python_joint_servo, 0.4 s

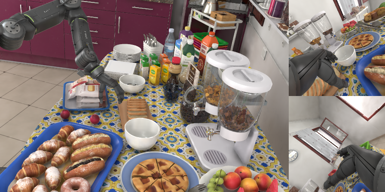R joints 15 24 -17 136 24 -39 105, 486 -57 1085, 32 94 16, 94 -33 4, 81, tips 13 -10 103, 18 89 104, 3 90 105, -11 90 102, -24 88 86. L joints 50 114 -79 131 24 -38 103, 374 487 886, 27 -4 -96, -77 -61 -19, 68, tips 13 1 104, 17 -79 105, 4 -80 105, -10 -80 102, -23 -80 90. Torso joints 653. Camera 1300 -162 1548, -65 58 -48, 63 77 9
right.servo_j([0.263, 0.418, -0.303, 2.373, 0.420, -0.677, 1.835])
right.gripper.move(0.081)
right.move_thumb(0.013, -0.010, 0.103)
right.move_index(0.018, 0.089, 0.104)
right.move_middle(0.003, 0.090, 0.105)
right.move_ring(-0.011, 0.090, 0.102)
right.move_little(-0.024, 0.088, 0.086)
left.servo_j([0.875, 1.997, -1.377, 2.288, 0.416, -0.672, 1.805])
left.gripper.move(0.068)
left.move_thumb(0.013, 0.001, 0.104)
left.move_index(0.017, -0.079, 0.105)
left.move_middle(0.004, -0.080, 0.105)
left.move_ring(-0.010, -0.080, 0.102)
left.move_little(-0.023, -0.080, 0.090)
torso.move(0.653)

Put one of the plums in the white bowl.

right.servo_j([0.265, 0.417, -0.304, 2.372, 0.418, -0.678, 1.835])
left.servo_j([0.923, 2.329, -1.660, 2.391, 0.362, -0.133, 1.765])
left.move_thumb(0.013, 0.001, 0.105)
left.move_little(-0.023, -0.081, 0.090)
